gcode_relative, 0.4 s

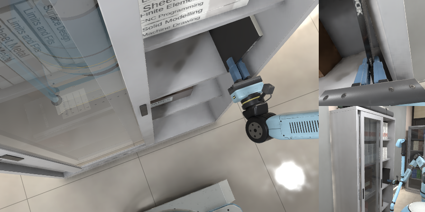R 370 622 61, 0 100 1, 99 0 -15, 14. Camera 19 343 1057, 8 22 -97, 94 -35 0

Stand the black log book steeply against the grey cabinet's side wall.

G91 G1 X-0.5 Y-2.8 Z-0.2 A0.0 B0.0 C0.0 S26.9
